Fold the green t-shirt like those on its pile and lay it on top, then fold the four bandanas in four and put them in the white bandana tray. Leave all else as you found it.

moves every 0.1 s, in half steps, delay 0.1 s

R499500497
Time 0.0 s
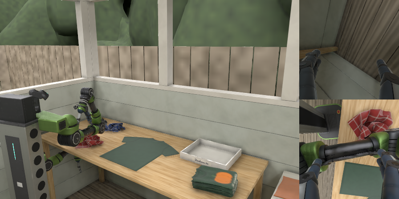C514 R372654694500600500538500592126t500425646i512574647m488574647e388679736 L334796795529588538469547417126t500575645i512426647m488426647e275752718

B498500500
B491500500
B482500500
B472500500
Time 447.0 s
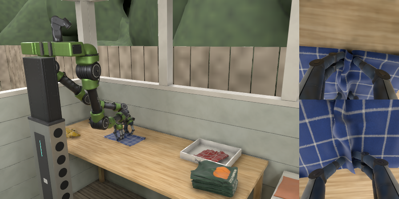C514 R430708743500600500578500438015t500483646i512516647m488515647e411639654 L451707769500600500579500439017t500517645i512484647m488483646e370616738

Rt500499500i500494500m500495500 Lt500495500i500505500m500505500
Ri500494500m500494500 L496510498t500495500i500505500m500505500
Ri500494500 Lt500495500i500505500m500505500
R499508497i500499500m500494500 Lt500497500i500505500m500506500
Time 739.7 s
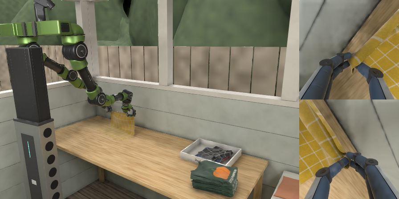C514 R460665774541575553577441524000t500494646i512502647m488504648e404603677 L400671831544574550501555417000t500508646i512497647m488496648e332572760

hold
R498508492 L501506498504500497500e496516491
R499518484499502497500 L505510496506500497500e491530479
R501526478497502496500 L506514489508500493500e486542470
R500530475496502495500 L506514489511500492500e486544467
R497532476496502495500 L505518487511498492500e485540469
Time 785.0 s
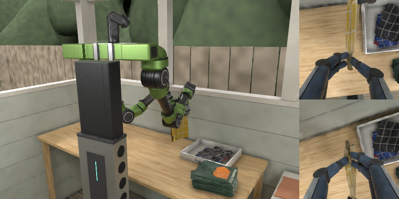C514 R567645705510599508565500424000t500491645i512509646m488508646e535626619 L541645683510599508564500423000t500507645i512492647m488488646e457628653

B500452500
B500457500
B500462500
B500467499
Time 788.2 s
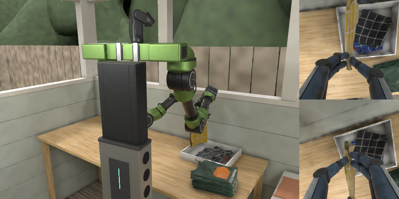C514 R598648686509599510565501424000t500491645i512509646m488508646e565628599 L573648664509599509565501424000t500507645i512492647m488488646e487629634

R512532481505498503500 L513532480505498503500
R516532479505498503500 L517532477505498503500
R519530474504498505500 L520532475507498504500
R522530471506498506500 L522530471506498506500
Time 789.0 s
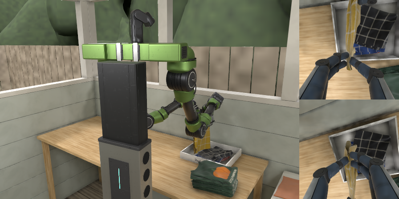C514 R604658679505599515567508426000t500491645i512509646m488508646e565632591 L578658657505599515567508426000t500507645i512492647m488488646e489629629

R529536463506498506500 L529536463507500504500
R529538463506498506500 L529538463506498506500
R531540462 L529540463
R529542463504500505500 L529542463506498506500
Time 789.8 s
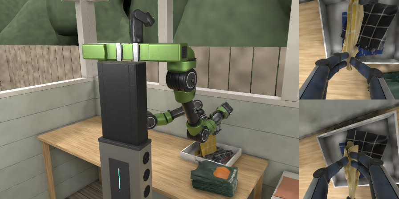C514 R613670669499598521567517427000t500491645i512509646m488508646e567634583 L588670647499598521567516428000t500507645i512492647m488488646e494627624

R526546468507500504500 L524546467506498506500
R526544468507500504500 L526544468507498504500
R523544469506500506500 L523544469507498504500
R522542471 L523542469505500503500
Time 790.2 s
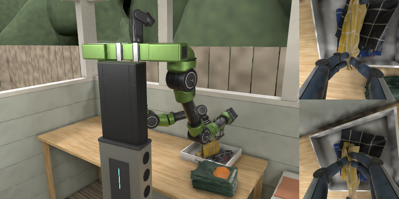C514 R617677664496597525567521429000t500491645i512509646m488508646e568635580 L592677642496597525567521429000t500507645i512492647m488488646e498625621

R521540473504498505500 L522540471505500503500
R521538473505498503500 L521538473505500503500
R520534475505498503500 L520534475505500503500
R520534475505500503500 L518532475504500505500
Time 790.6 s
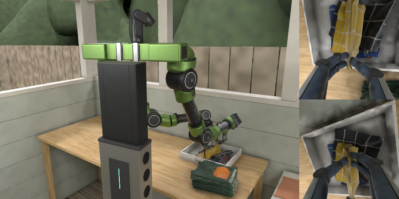C514 R621683660494596527567524430000t500491645i512509646m488508646e569635578 L595683638494596528567525430000t500507645i512492647m488488646e502622619

R518530475504500505500 L518532475
R517528477 L517530477504498502500
R517528477503500504500 L517528477504498502500
R516526479504498502500 L517526477504498502500
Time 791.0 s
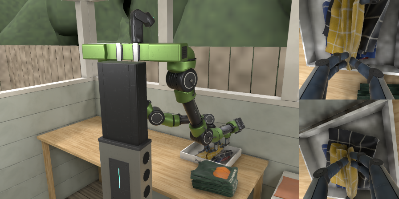C514 R624689656491595530566528431000t500491645i512509646m488508646e571635577 L599689634491595530566528431000t500507645i512492647m488488647e508617617

R517526477504500502500 L517524477504500502500
R515522481504500502500 L515522481504500502500
R510516485 L510516485
R505508491502500501500 L505510491502500501500
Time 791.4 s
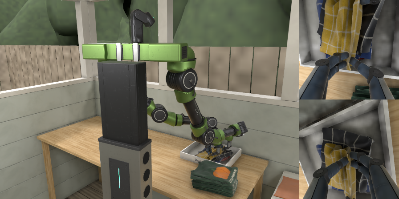C514 R627693653490594532566530431000t500491645i512509646m488508646e573634576 L602693631490594532566530431000t500507645i512492647m488488647e513612616

hold
hold
L498500499
hold
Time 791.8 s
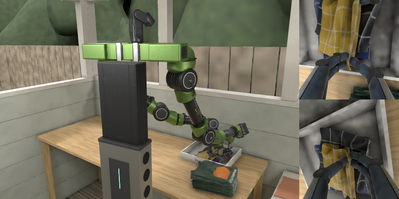C514 R627693652490594532566531431000t500491645i512509646m488508646e573634576 L602693630490594532566531432000t500507645i512492647m488488647e514611616

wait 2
R494488508498500499500 L492488507498500499500
R487476516496500498500 L487476516497500496500
R480464525496498495500 L481464524496500495500
R476458528496498495500 L477460526496500495500
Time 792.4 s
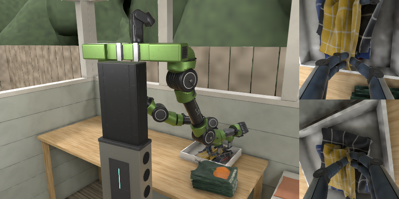C514 R626690654490595531566529431000t500491645i512509646m488508646e572634576 L601690632491595531567529431000t500507645i512492647m488488647e511614617

R474454532494498494500 L473456529494500494500
R473452533494500494500 L472452531494498494500
R469448538494500494500 L471448534494498494500
R465446540494500494500 L469446538494498494500
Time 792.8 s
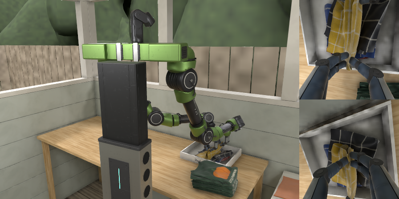C514 R623684658493596528568525431000t500491645i512509646m488508646e571634578 L598684636493596528567525431000t500507645i512491647m488488647e505619618

R463442544493500492500 L465444540492500494500
R462438546493500492500 L464440542492500494500
R460436549493498492500 L461436547492500494500
R457434552492498494500 L459436548492498494500
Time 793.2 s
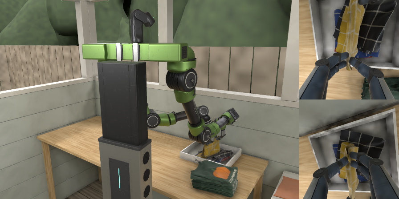C514 R617674666497597524569519430000t500491645i512509646m488508646e569634582 L592674643497597524569519430000t500507645i512491647m488488647e498625622

R456434554490498493500 L458434550492498494500
R456434554491498491500 L458436550490498493500
R454436553491498491500 L459438548490498493500
R455438551491498491500 L459440548490498493500
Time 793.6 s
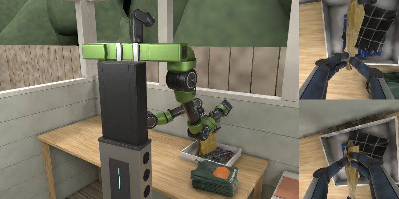C514 R611664674501598519570513430000t500491645i512509646m488508646e568632588 L586664651501598519570513430000t500507645i512491647m488488646e493627626

R455442551493498492500 L458444546492498494500
R457446547493498492500 L459446544493498492500
R460450545495498493500 L462450541495498493500
R462454541494498494500 L463452539494498494500
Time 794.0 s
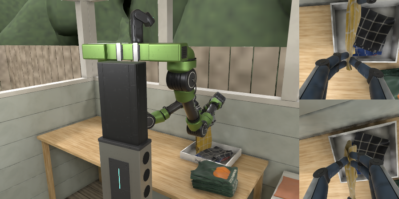C514 R605656681505599515571507430000t500491645i512509646m488508646e567630593 L581656657505599515571507430000t500507645i512491647m488488646e491628628

R463458539494498494500 L467458537494498494500
R465462536494498494500 L469460533494498494500
R469464533494498494500 L470464531494498494500
R471466530496498495500 L472468528
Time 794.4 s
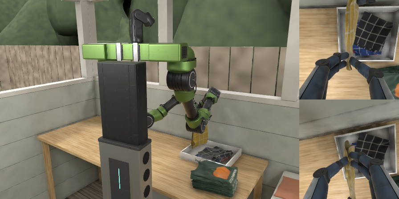C514 R599650687508599512572503431000t500491645i512509646m488508646e566627599 L576650663508599512572503431000t500507645i512492647m488488646e489629632

R480474521497500496500 L478478520496498498500
hold
R494496503
L498498499
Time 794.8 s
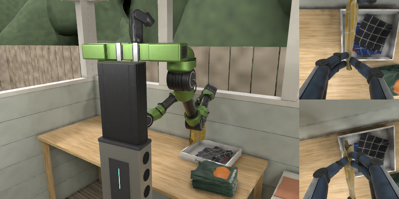C514 R596646691509599510572500431000t500491645i512509646m488508646e566625603 L573646666509599510573500431000t500507645i512492647m488488646e487629634

R498500499
hold
hold
R497500501 L498500499 B500499500
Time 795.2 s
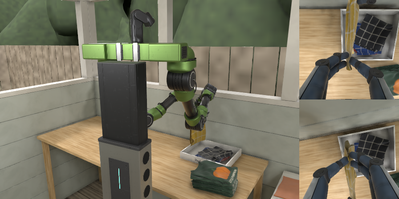C514 R596646691509599510572500431000t500491645i512509646m488508646e566625603 L573646666509599510573500431000t500507645i512492647m488488646e487628634

R494500503 L494500503 B500497500
R487500507 L487500507 B499494500
R483500511 L481502510 B499491500
R476500515 L477502513 B498488500
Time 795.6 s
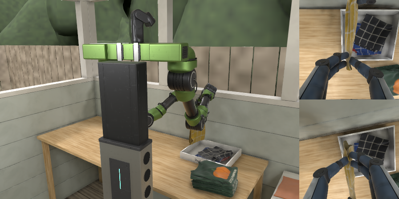C514 R596646691509599510572500431000t500491645i512509646m488508646e566624603 L573646666509599510573500431000t500507645i512492647m488488646e488629634

R473500517 L473500517 B498486500
R471502521 L469500520 B498485500
R468500522 L468500522 B499485500
R467502523 L467502523 B498485500
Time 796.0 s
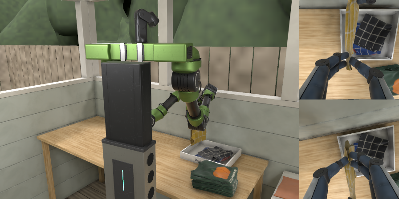C514 R597646690509599510572500431000t500491645i512509646m488508646e570624601 L574646665509599510573500431000t500507645i512491647m488488646e491630630

R468500522 L468500522 B498486500
R470500518 L470500518 B498488500
R475500514 L475500514 B499491500
R483500511 L480502512 B499493500
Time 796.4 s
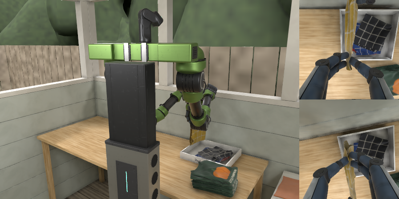C514 R597646690509599510572500431000t500491645i512509646m488508646e572623599 L574646665509599510573500431000t500507645i512492647m488488646e492630628

R486500509
R493500505 L494500503
hold
hold
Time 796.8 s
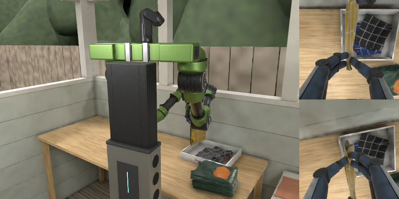C514 R596646691509599510572500431000t500491645i512509646m488508646e572623599 L573646666509599510573500431000t500507645i512491647m488488646e493631628

hold
L499500497
hold
R499500497
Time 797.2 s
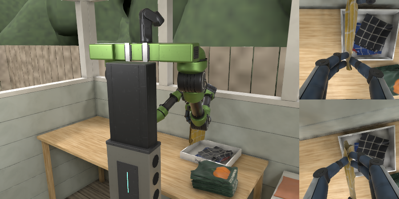C514 R596646691509599510572500431000t500491645i512509646m488508646e572623599 L573646666509599510573500431000t500507645i512491647m488488646e493631628

hold
hold
hold
hold
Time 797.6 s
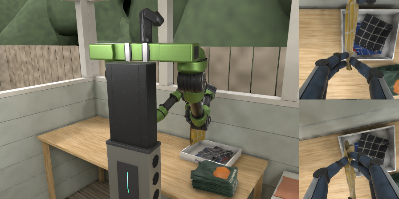C514 R596646691509599510572500431000t500491645i512509646m488508646e572623599 L573646666509599510573500431000t500507645i512492647m488488646e493631628

hold
hold
hold
hold
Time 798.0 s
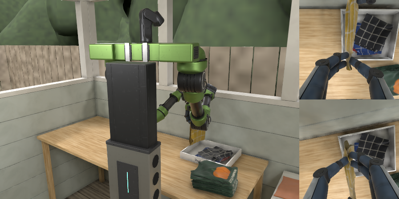C514 R596646691509599510572500431000t500491645i512509646m488508646e572623599 L573646666509599510573500431000t500507645i512492647m488488646e493631628

hold
hold
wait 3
R498502499 L499502497
R501510498 L502510496
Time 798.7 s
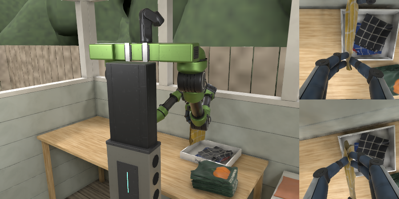C514 R596646691509599510572500431000t500491645i512509646m488508646e572623599 L573646666509599510573500431000t500507645i512492647m488488646e493631628

R503522495 L504520493
R505532491502500501500 L505530491502500501500
R507536490 L508534489
R508540489 L509536487
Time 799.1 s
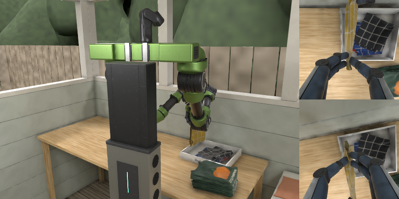C514 R597649690509599510572501431000t500491645i512509646m488508646e572624598 L573649666509599511573501431000t500507645i512491647m488488646e492631627

R512542486502500501500 L513538484502500501500
R513546484 L514542482
R517548482504500502500 L517544480504500502500
R519548476503500504500 L522540475504500505500
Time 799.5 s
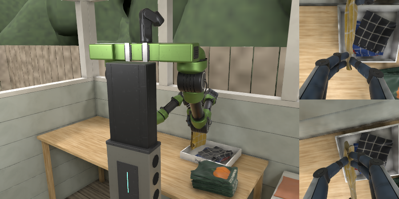C514 R598656688509599511572501431000t500491645i512509646m488508646e572626595 L575655664508599511573502431000t500507645i512491647m488488646e492632625

R526544473504500505500 L527534471504502505500
R531534467506500506500 L532526465506500506500
R539528460506500506500 L538520459506500506500
R541520456508500506500 L541516456508500506500
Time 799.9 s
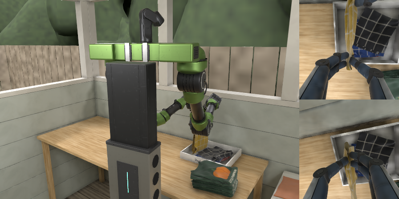C514 R602662684506599513572505431000t500491645i512509646m488508646e573628591 L580660659505599514572506431000t500507645i512491647m488488646e493632623

R546516452508500506500 L543514453508500506500
R544514451508500506500 L542514454508500506500
R545512454508500506500 L541512456506500506500
R541512456506500506500 L539512457506500506500
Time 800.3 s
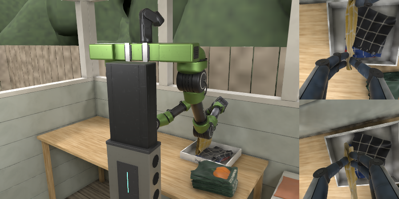C514 R610665677502598518572511432000t500491645i512509646m488508646e576631584 L587662652501598518572512432000t500507645i512491647m488488646e498630620

R539512460505500507500 L535514460506500506500
R536514462506500506500 L533514463506500506500
R533516463506500506500 L529516466
R529518466504500505500 L526516468505500503500
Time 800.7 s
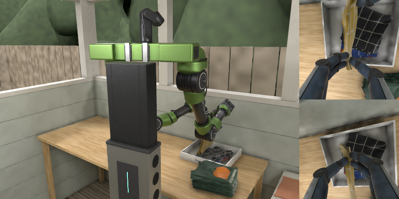C514 R615666672499598521572515432000t500491645i512509646m488508646e577632582 L592664647498598521572516432000t500507645i512491647m488488646e502629618

R528518469504498505500 L524518472505500503500
R526516473 L523516474505500503500
R522516475503500504500 L521518477
R517512482 L514512482
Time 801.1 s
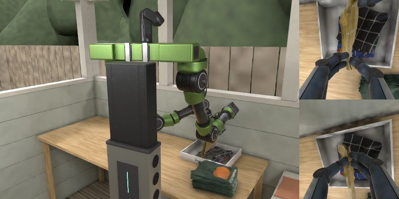C514 R620669667496597523572519433000t500491645i512509646m488508646e579633578 L597667643496597523571519433000t500507645i512491647m488488646e506627616

R508508489502500501500 L506508489502500501500
hold
R499500497
hold
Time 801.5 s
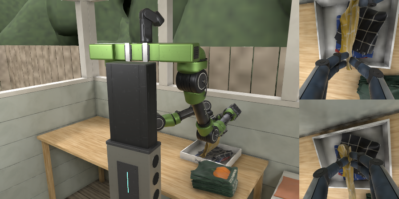C514 R622670666496597524572519433000t500491645i512509646m488508646e579633578 L598668642496597524571520433000t500507645i512491647m488488646e506626616

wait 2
R505504491502500501500 L505506491
R513508484 L512512486502500501500
R519512476503500504500 L518518478503500504500
R523516474504500505500 L522520475
R526520473504500505500 L523524474503500504500
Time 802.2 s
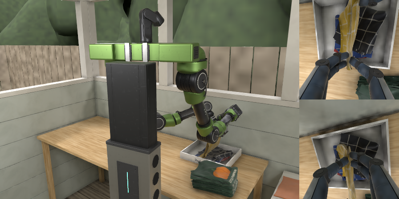C514 R624671663495597525571521433000t500491645i512509646m488508646e580633576 L600670640494597525571521433000t500507645i512491647m488488646e508625615

R527524471504500505500 L524528472505500503500
R527528471504500505500 L525532470505500503500
R528532469504500505500 L528536469505500503500
R528538469504500505500 L529542468504500505500
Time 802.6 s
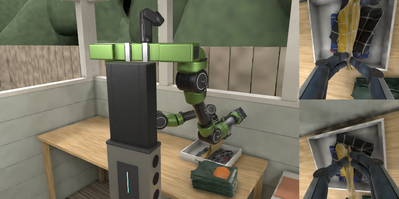C514 R628675659492596527571524434000t500491645i512509646m488508646e582633574 L604674636492596527571524434000t500507645i512491647m488488647e512623613

R528542469 L528544469504500505500
R526544473505500503500 L525546470504500505500
R523546474 L523546474
R519546476505500503500 L519546476504500502500
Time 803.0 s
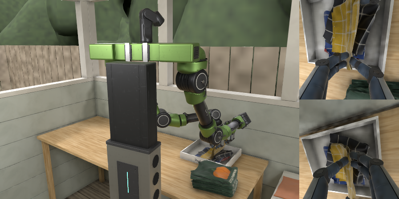C514 R632681655490595529570527434000t500491645i512509646m488508646e584633572 L608681631490595529570528434000t500507645i512491647m488488647e517618611

R517544480 L517546480
R514542482 L514544482504500502500
R512538486501500503500 L512540486
R509536487 L509538487
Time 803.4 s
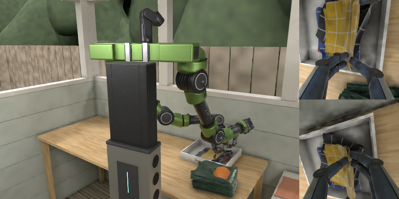C514 R635688652489595531570529435000t500491645i512509646m488508646e585632572 L611688629488595531570530435000t500507645i512491647m488488647e522614610

R507532490502500501500 L508532489502500501500
R504524493 L505524491
hold
hold
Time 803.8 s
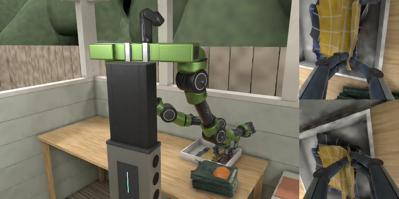C514 R637693651488594531570530435000t500491645i512509646m488508646e587632572 L613693627487594531569531435000t500507645i512491647m488488647e525610610

hold
R498500499500500500500
hold
Rm500495498 Li500508497
R498500499498500499500t500501499i500500499m500500499 L498500499499500497500t500498498i500503498m500502499
R499500497497500496500t500491500i500509500m500510500 L498500499497500496500t500510500i500492500m500493500
R499500497494500494500t500483501i500516501m500516501 L499500497494502494500t500518500i500485499m500487500
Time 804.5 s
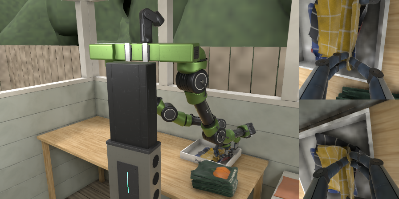C514 R637693651488594531570530435001t500491644i512509646m488509646e587632572 L613693627488594531570530435001t500508645i512491647m488488646e525611610

R499500497495502493500t500484501i500515501m500515501 L499500497492502494500t500519501i500484500m500487500
R499500497493502492500 L499500497493502492500t500512500
R499500497491502491500 L499500497491502491500t500504500
R500498496491502491500 L499500497491502491500
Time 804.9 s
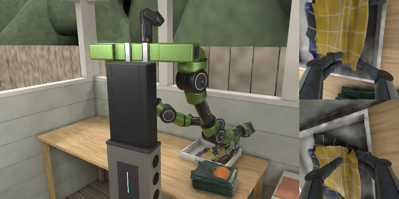C514 R637693650492596528570526433032t500475645i512524647m488524647e585632572 L613693627492596528570526433033t500526645i512476647m488476646e522613610

R500498496490502490500 L499500497491502491500
R500498496491502491500 L499502497491502491500
R501498498491502491500 L501500498491502491500
R501500498492502494500 L499502497493502492500
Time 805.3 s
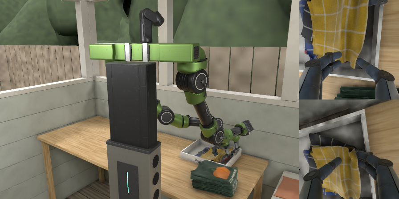C514 R637693650496597524571519432034t500474645i512525647m488525647e584633572 L613693626496597524570520432034t500526645i512475647m488475646e520615611

R499500497494502494500 L499500497494500494500
R499500497 L499500497496500495500
hold
hold
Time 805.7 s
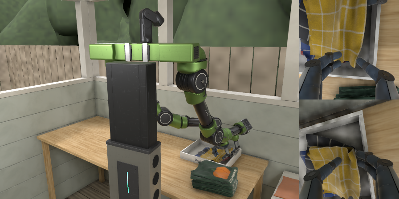C514 R638693650500598520570515430034t500474645i512525647m488525647e584633572 L614693626499598520571515431034t500526645i512475647m488475646e519617612

hold
hold
R499486497 L494480499
R503470495 L491460500
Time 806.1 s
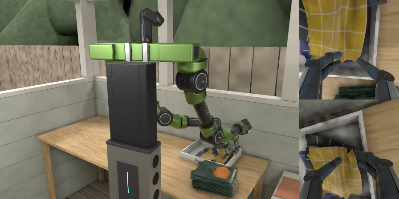C514 R638693649500598520570514430034t500474645i512525647m488525647e583633572 L614693626500598520571514431034t500526645i512475647m488475646e518617612

R504452493 L485440499
R504440493 L477432497
R500430496 L469424495
R497424496 L456420493
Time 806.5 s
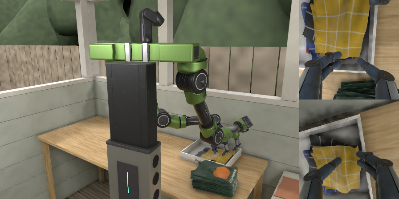C514 R639687649500598520570514430034t500474645i512525647m488525647e583633572 L612686626500598520571514430034t500526645i512475647m488475646e515620611

R494418494 L445416489
R490418493 L437418487
R487422491 L430426483
R485428490 L428436482
